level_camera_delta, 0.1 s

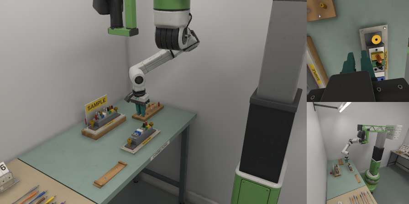R -73 694 1325, 6 99 9, 85 0 -53, 17. Base. Camera 1614, 0 43 90, 100 1 0

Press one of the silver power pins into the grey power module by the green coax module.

R489513548497498502500 B500500500
